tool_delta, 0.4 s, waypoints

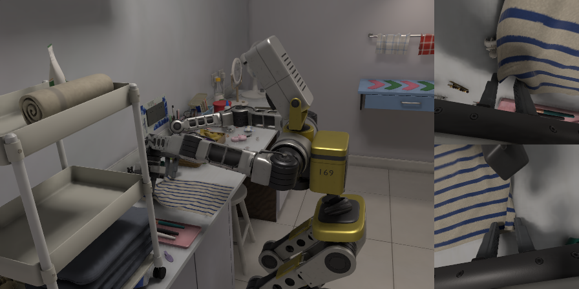R -242 710 1446, -18 88 -45, -93 0 37, 26. L -314 708 1270, -19 88 -44, 93 1 -37, 26. Base. Camera 1492, -2 37 93, 100 6 0

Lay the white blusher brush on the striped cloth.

R505499461499499501500 L479505447497506491499 B500500500
